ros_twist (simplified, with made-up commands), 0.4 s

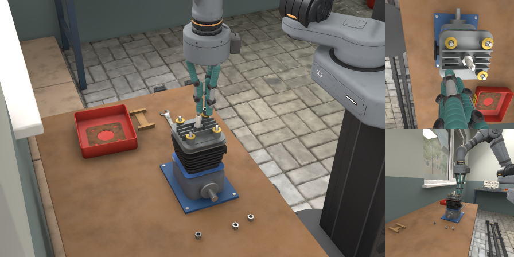R 478 -12 199, 0 0 -100, 72 69 0, 12. Base. Camera 863 844 852, -30 -74 -61, -92 38 0

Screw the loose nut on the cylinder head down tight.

twist: {linear: {x: 0.000, y: 0.000, z: 0.000}, angular: {x: 0.00, y: 0.00, z: -2.01}}
gripper: {position: 0.000}
cmd_vel: {linear: {x: 0.000, y: 0.000}, angular: {z: 0.000}}
